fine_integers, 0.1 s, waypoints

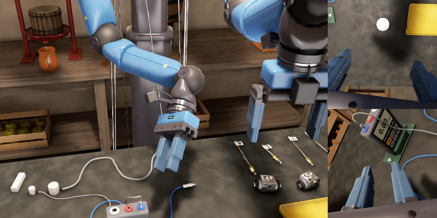R 565 26 145, 77 -29 -56, -59 -66 -47, 30. L 683 216 312, 0 0 -100, 0 100 0, 94. Camera 1141 -13 633, -86 5 -51, 5 100 1
56461,2583,14457,-23784,12467,-14075,3027,68257,21577,31232,5,-31407,5,9400

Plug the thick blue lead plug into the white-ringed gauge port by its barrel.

55213,3402,13744,-23926,13465,-12071,3027,68269,21564,31246,5,-31412,4,9400
